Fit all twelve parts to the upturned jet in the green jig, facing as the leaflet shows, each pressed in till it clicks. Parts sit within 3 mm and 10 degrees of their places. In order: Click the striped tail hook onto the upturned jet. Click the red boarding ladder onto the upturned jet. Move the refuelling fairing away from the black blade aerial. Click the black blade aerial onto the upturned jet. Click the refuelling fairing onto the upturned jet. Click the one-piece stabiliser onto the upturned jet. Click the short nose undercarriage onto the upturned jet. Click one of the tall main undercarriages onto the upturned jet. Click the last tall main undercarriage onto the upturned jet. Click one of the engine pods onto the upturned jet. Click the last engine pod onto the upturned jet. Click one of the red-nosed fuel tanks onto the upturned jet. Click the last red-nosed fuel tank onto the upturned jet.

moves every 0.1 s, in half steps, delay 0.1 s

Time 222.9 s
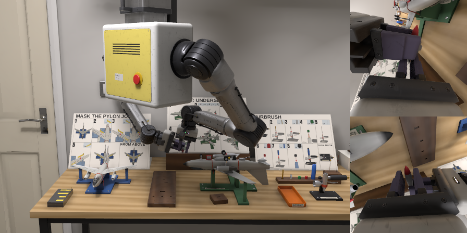C512 R509625631479598504403479508023e572584567 L511623640595530487471595505010e426556692

R500500500500500500477
R500500500
hold
hold
hold
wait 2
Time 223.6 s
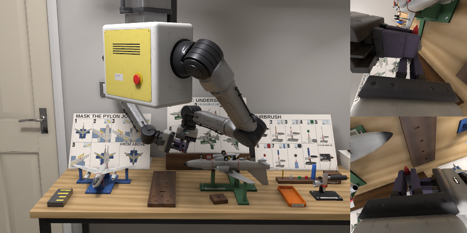C512 R509625630479598504403479508013e572584567 L511623640595530487471595505010e426556692

hold
L500500500500500498510
L500500500500500498508
hold
hold
hold
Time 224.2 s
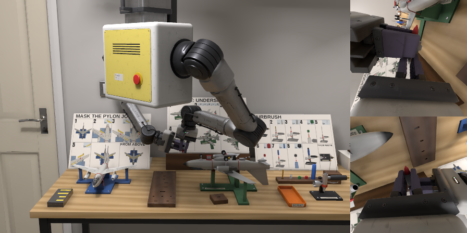C512 R509625630479598504403479508013e572584567 L511623640595529487471596505015e426556692

hold
L488496502
L468490504
L448474505e432478494
L436454507e413460493
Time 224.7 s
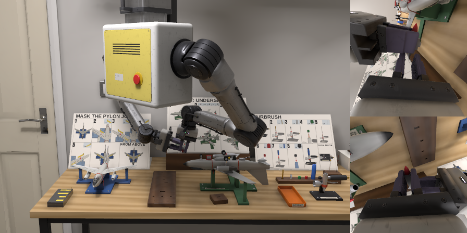C512 R509625630479598504403479508013e572584567 L507622641595529487471596505018e423555692

R508494490498508500500 L439438509e416444495
R526486477496520499500 L455432508
R551476456493536495500 L474446503
R569468441489550494500 L490474500500500500500
R579466431487558494500
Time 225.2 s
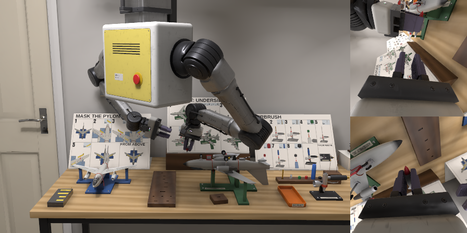C512 R519620622483598504407482533013e579584557 L494607642595530487471595505018e402542690

R584468426486562492500
R584474424488562492500
R584478424488562492500
R586486424490562492500
R588494423493562493500
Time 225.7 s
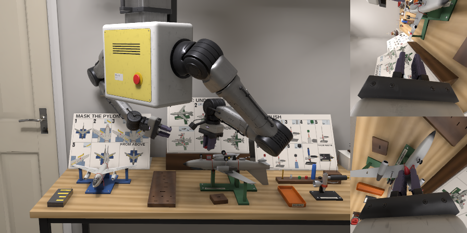C512 R542613602491600502441493580013e589582533 L495607642595529487471596505018e402542690

R586510424493562493500
R583526428492562491500
R572544438494560491500 L498500500
R556558451497554492500
R535550467499538494500
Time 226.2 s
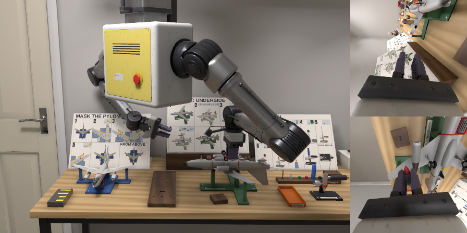C512 R561620585498600500488500599013e591578511 L495607642595529487471596505018e402542690

R514524487 L500500500
hold
hold
R498500500500500500500
hold
R500500500
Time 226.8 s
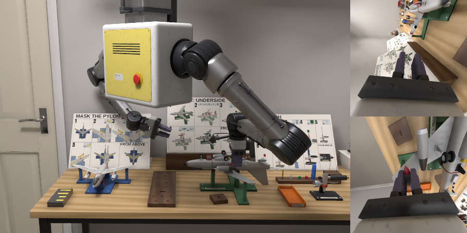C512 R564625582500600500500500600013e590578505 L494607642595529487471596505018e402542690

R502504498
R505514493
R506520491498500500500
R508522488
R507524493
R503526495
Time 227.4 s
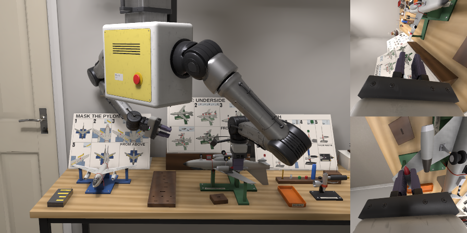C512 R565628581500600499500501600013e589578503 L494607642595529487471596505018e402542690

R502520500
R500512500
R500508500
R500506500
hold
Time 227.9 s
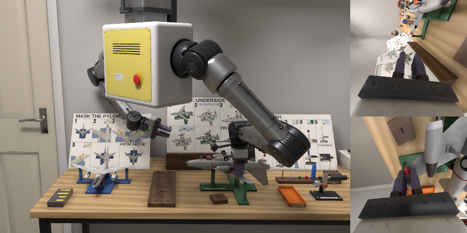C512 R566633580500600499500501600013e588579502 L494607642595529487471596505018e402542690

R498502500
R498502500
R500502498
R500502498
R500502500
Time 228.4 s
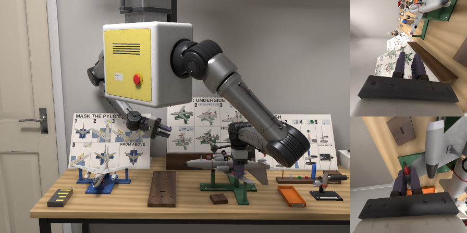C512 R566634580500600499500501600013e588579502 L495607642595529487471596505018e402542690

hold
R500502500
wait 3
R500504500
R500508500
R500512500
R500518500
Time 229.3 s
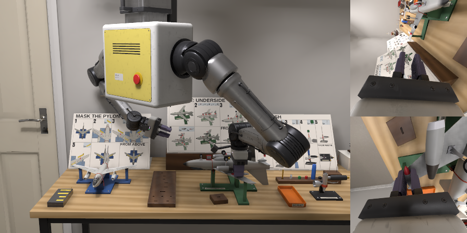C512 R566634580500600499500501600013e588579502 L495607642595529487471596505018e402542690

hold
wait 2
R500506500
R500498500
R500496500
hold
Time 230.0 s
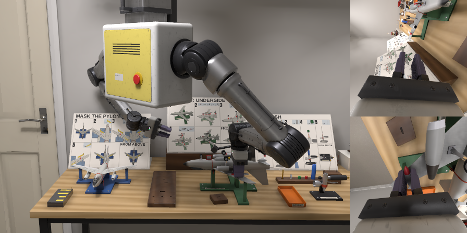C512 R566634580500600499500501600013e588580502 L494607642595529487471596505018e402542690

hold
R500496500500500500529 L500500500500500500536
hold
hold
hold
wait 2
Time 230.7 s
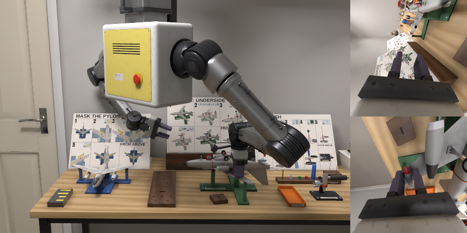C512 R566634580500600499500501600028e588579502 L494607642595529487471596505034e402542690

hold
hold
R500496500
R500480500
R500458500
